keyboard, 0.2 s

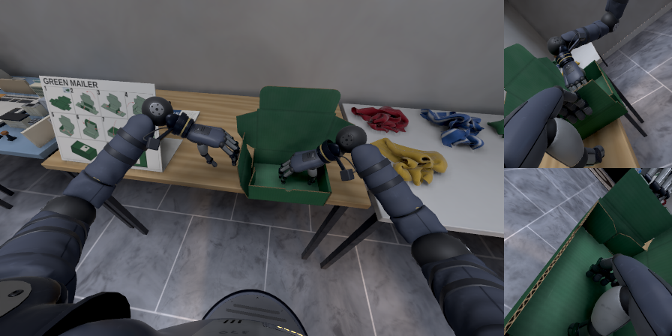R 157 505 384, 0 100 6, -99 -1 11, 77, tips 15 1 124, 21 92 125, 4 93 125, -13 93 121, -27 93 108. L -87 410 386, 28 96 -3, -95 29 10, 51, tips 15 -14 124, 21 -80 125, 4 -80 125, -13 -81 122, -28 -83 109. Base. Head 8 49. Camera 1302, 0 75 66, 100 0 0

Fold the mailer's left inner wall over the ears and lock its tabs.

R> x2 middle 1 -1 0 L> d28 r8 w5 e1 j2 middle 0 -1 0
